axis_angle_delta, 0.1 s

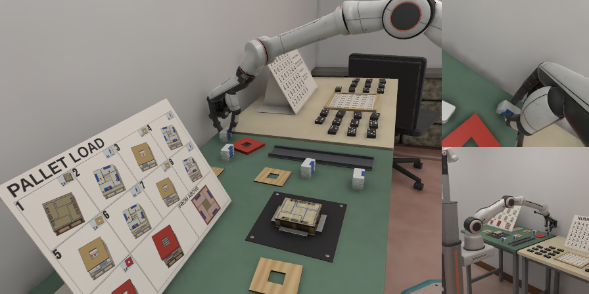R 905 -121 45, 0 0 -100, 100 -3 0, 10, tips 21 43 177, 22 87 179, 9 62 106, -14 57 94, -30 56 84. Base. Camera 419 871 483, 41 -81 -42, -90 -42 -9

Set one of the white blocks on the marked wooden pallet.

position: 0.0 0.1 0.7; gripper: 0.0; thumb: 0.0 0.5 -0.1; index: 0.1 -0.6 -0.2; middle: 0.0 0.0 -0.2; ring: 0.0 0.0 -0.2; little: 0.0 0.0 -0.1
base: 0.0 0.0 0.0
